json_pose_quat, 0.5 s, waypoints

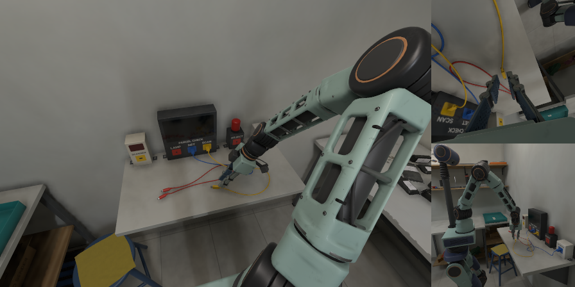R 438 -28 58, 14 44 -89, -95 31 0, 22. Base. Camera 1 115 682, 72 -18 -67, -24 -97 0
{"arm": {"position": [0.438, -0.028, 0.058], "rotation": [0.192, -0.571, 0.786, 0.139], "gripper": 0.022}, "base": [0.000, 0.000, 0.000]}

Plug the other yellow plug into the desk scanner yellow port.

{"arm": {"position": [0.444, -0.012, 0.030], "rotation": [0.191, -0.574, 0.783, 0.140]}}
